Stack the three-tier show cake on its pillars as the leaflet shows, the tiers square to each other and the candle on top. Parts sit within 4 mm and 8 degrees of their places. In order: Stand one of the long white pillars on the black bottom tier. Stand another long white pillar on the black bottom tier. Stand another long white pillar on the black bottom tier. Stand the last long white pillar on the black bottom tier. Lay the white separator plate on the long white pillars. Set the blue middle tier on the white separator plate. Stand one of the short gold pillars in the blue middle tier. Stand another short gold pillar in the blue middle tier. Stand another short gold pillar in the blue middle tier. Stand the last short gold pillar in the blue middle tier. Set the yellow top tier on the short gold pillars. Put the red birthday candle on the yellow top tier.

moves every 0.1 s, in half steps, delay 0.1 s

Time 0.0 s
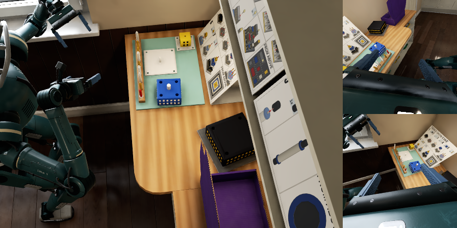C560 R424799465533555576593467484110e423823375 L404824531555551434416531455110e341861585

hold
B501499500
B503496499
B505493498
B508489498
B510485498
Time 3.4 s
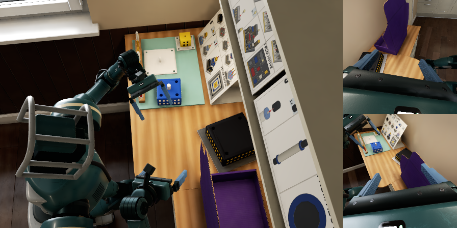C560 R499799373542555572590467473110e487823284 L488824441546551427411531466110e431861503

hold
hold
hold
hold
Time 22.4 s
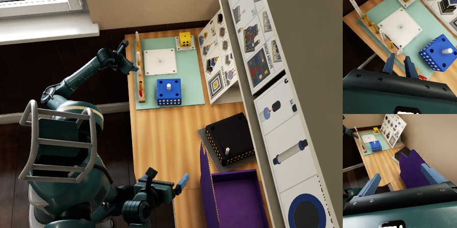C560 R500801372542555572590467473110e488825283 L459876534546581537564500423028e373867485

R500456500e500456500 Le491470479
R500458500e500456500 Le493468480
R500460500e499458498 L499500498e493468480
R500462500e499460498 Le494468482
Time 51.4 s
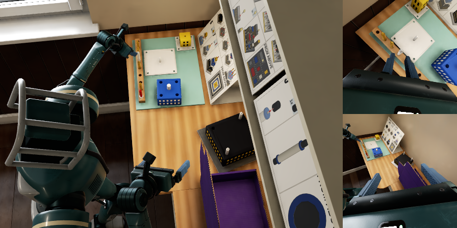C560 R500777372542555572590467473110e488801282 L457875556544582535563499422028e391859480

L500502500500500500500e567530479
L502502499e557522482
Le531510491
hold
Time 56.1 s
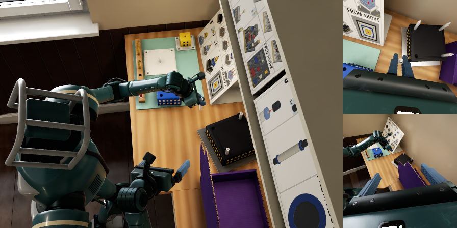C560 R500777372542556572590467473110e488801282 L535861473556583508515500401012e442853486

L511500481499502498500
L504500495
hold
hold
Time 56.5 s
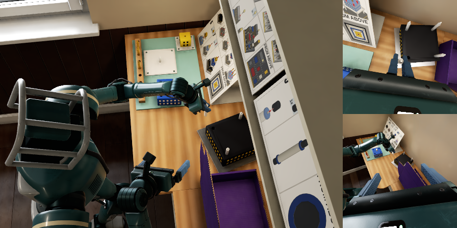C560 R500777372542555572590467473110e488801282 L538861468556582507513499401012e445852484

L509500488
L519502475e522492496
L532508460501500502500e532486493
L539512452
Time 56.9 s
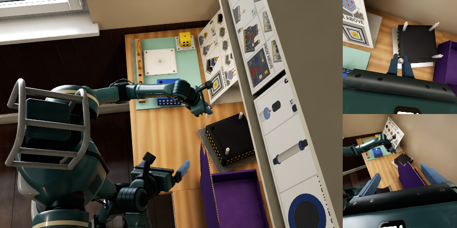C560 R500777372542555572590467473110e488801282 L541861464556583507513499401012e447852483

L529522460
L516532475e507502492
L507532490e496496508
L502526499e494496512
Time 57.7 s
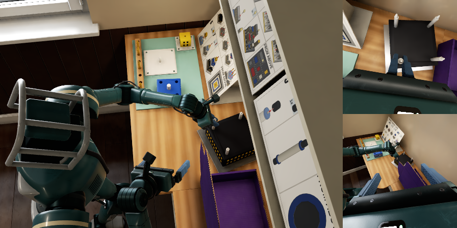C560 R500777372542555572590467473110e488801282 L547873457556583507513500401012e451851481

L500534500
L500522500
L500510500
hold
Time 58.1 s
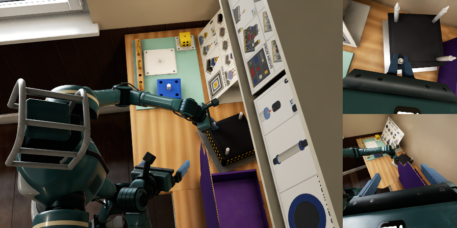C560 R500777372542555572590467473110e488801282 L547880457556583507513500401012e449853481

hold
hold
L500500500500500500516
hold
hold
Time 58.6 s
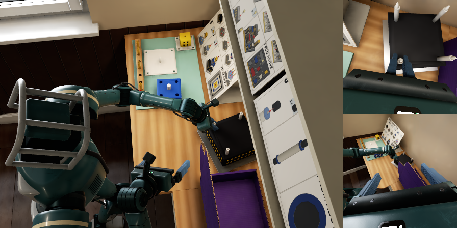C560 R500777372542555572590467473110e488801282 L547880457556583507513500401020e449853481

hold
L497492500
L494480499
L488456501500498500500
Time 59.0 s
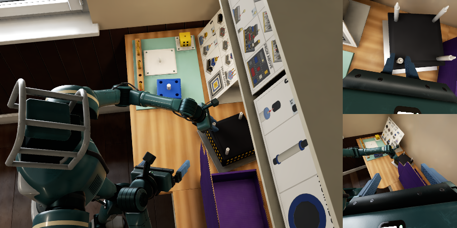C560 R500777372542555572590467473110e488801282 L546879457556583507513500401028e449853481

L481430505500494500500
L470420520500490500500
L459430545500486500500
L450454569500484500500
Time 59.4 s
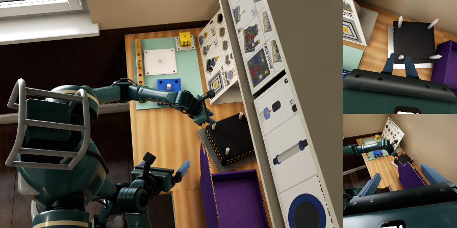C560 R500777372542555572590467473110e488801282 L541865460555583510518500402028e450850484

L442488585500482500500
L442510592502482499500e423492544
L444518594502484499500e419492539
L442520592500484500500
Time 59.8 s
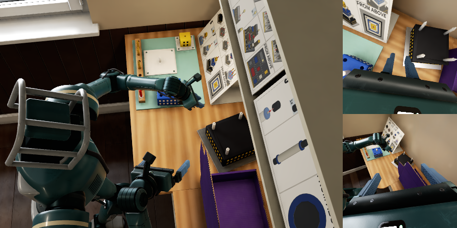C560 R500777372542555572590467473110e488801282 L529862478555582517531500405028e438847493

L441520594500482500500
L441520594502480499500
L442520592502480499500
L442520592502478499500e431488508
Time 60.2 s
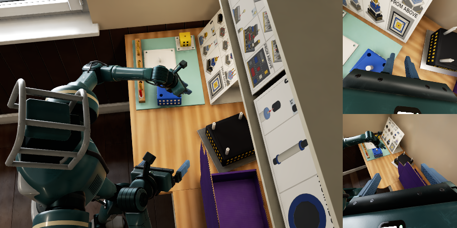C560 R500777372542555572590467473110e488801282 L517866498552582524543499410028e420843501

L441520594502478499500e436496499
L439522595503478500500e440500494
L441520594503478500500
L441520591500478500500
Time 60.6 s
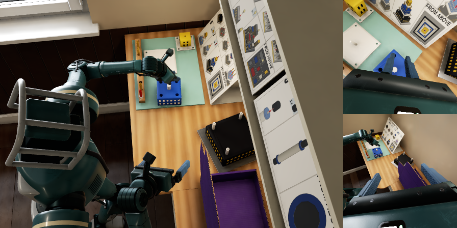C560 R500777372542555572590467473110e488801282 L504871518549581533557500418028e405841501

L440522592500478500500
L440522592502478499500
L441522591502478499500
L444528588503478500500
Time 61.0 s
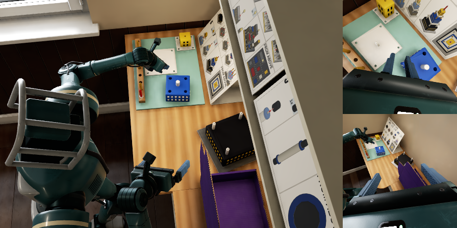C560 R500777372542555572590467473110e488801282 L492875537543581540569499428028e396843499

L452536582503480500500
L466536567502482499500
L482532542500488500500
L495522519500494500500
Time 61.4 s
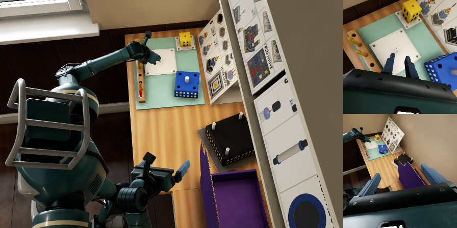C560 R500777372542555572590467473110e488801282 L483882554538580547578499438028e394844497

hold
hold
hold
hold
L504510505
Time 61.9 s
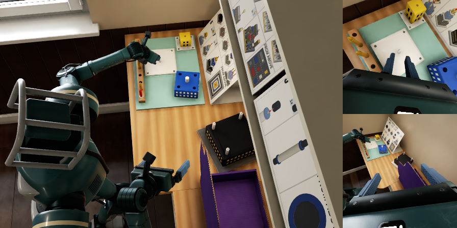C560 R500777372542555572590467473110e488801282 L483884555537580547579499439028e395845496

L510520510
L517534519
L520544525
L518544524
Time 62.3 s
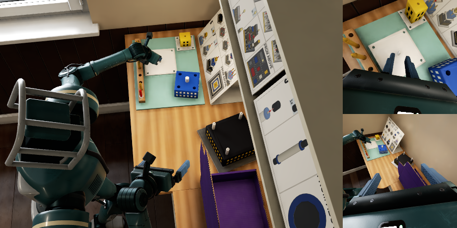C560 R500777372542555572590467473110e488801282 L485888557537580547579499439028e397845497

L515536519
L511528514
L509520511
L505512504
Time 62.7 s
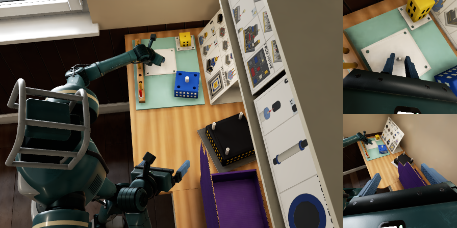C560 R500777372542555572590467473110e488801282 L488896562537580547579499439028e403847497

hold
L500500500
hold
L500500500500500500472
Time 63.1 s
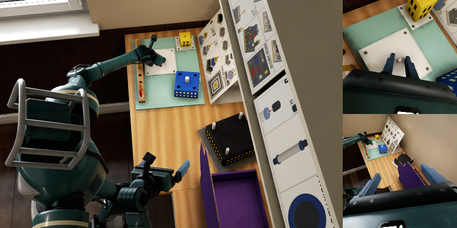C560 R500777372542555572590467473110e488801282 L489898562537580547579499439028e404847497

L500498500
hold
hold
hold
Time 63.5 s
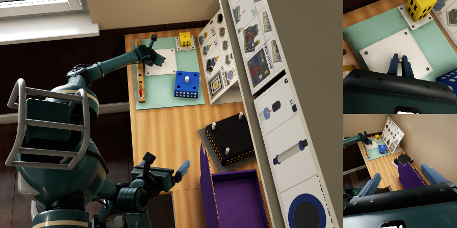C560 R500777372542555572590467473110e488801282 L489898562537580547579499439011e404847497

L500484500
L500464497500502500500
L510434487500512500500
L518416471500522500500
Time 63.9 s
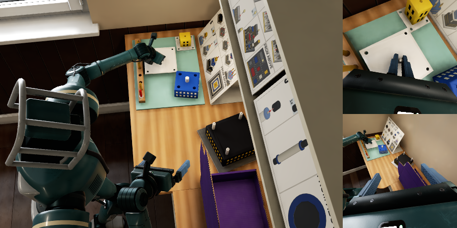C560 R500777372542555572590467473110e488801282 L489893562538580547578499438011e403846498

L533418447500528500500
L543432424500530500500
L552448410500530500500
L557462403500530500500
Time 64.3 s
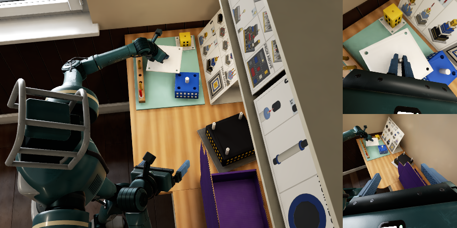C560 R500777372542555572590467473110e488801282 L496877549546580538564500423011e400840501

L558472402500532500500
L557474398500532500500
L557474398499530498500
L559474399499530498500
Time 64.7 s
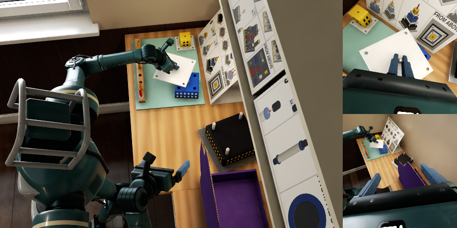C560 R500777372542556572590467473110e488801282 L508871527553580527545500411011e404838504

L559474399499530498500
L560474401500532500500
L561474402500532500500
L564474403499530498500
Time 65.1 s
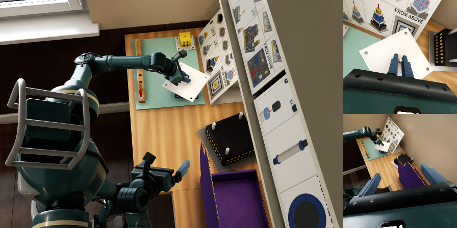C560 R500777372542556572590467473110e488801282 L521865506558580515524500403011e414836506

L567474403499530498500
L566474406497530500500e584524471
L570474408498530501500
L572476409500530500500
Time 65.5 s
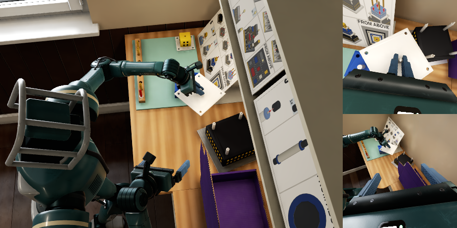C560 R500777372542556572590467473110e488801282 L535860486560580501502499400011e430839502

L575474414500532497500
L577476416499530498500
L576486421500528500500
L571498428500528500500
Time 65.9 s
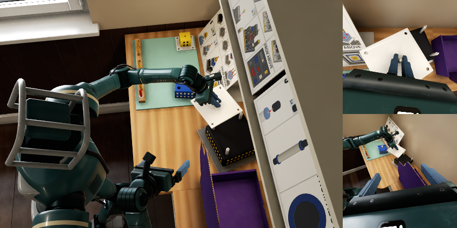C560 R500777372542556572590467473110e488801282 L551855467558580488480500402011e449840493

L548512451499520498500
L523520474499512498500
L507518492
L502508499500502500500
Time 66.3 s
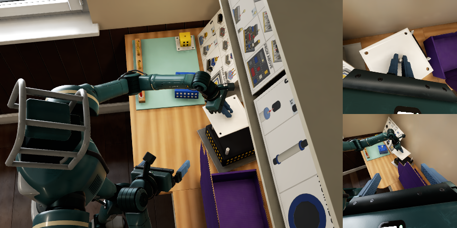C560 R500777372542555572590467473110e488801282 L560858458556580480467500406011e460839486

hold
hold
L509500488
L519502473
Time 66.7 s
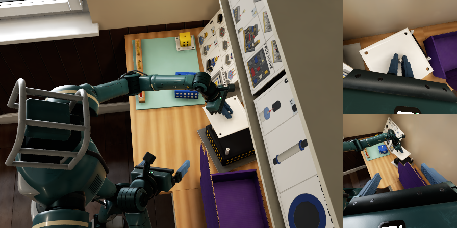C560 R500777372542555572590467473110e488801282 L560858458556580480467500406011e460840485

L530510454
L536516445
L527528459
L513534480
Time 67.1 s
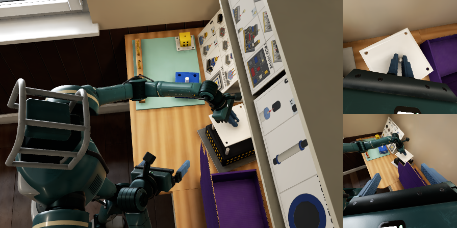C560 R500777372542556572590467473110e488801282 L567861448556580480466499406011e466840479

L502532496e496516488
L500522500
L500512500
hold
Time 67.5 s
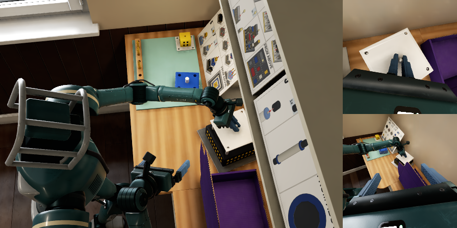C560 R500777372542555572590467473110e488801282 L568867447556580480467500406011e466842476

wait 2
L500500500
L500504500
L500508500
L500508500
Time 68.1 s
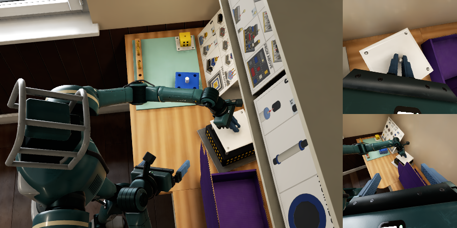C560 R500777372542555572590467473110e488801282 L568868447556580480467500406011e466843476

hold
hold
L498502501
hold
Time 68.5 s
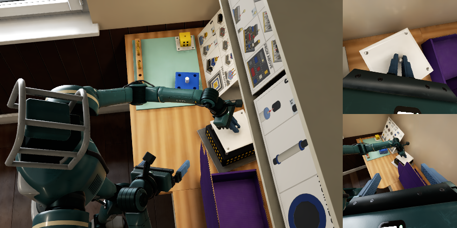C560 R500777372542555572590467473110e488801282 L568869447557580480467500406011e466843476

L500502500500500500517
hold
hold
hold
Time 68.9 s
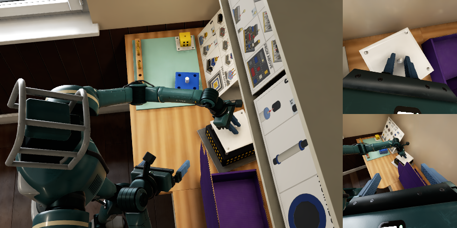C560 R500777372542555572590467473110e488801282 L567869447557580480467500406028e466843476

L499498498
L496486501
L491468505500498500500
L485440509500490500500
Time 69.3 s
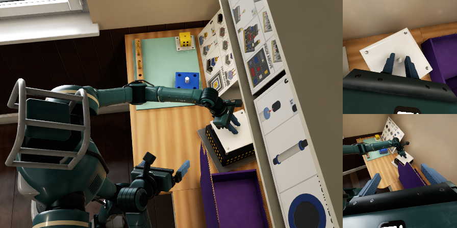C560 R500777372542555572590467473110e488801282 L567867447557580480467500406028e465843476

L476420518500482500500
L461424541500474500500
L448446563500470500508
L439480578498466501500
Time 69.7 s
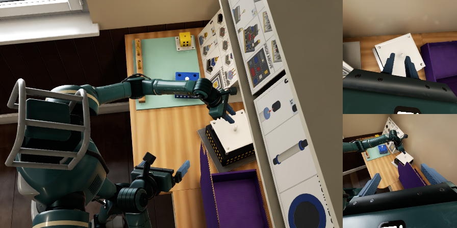C560 R500777372542555572590467473110e488801282 L560852454559580488481500402029e464840481

L435510586500466503500e437514543
L434524588501466502500
L436526584500464500500
L440524579500462500500
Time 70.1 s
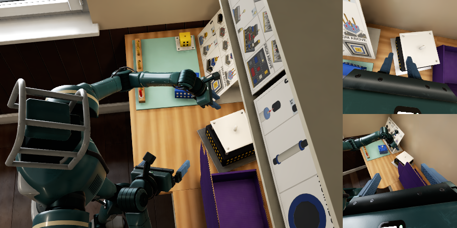C560 R500777372542555572590467473110e488801282 L546854471560580503506500400036e451841491

L443522577500462500500
L443522574501462502500
L445522573500462503500
L445522573500462503500
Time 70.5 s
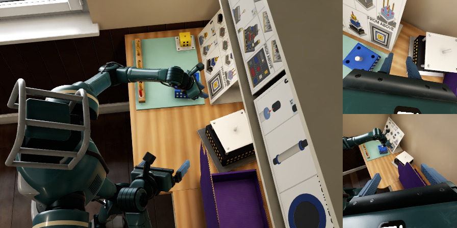C560 R500777372542555572590467473110e488801282 L534858487557580520534499406036e438842498

L442522572500462500500e450500513
L444524571500462500500
L447528572501462502500
L453534567501464502500
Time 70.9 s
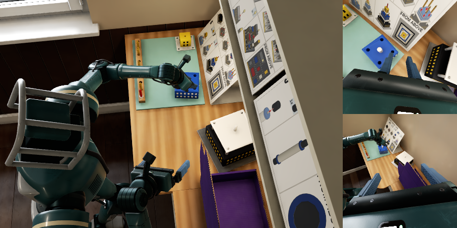C560 R500777372542555572590467473110e488801282 L522863503549580534559499419036e427841501

L460538559501468502500
L473534541500476500500
L490526523500484500500
L497514510501492502500
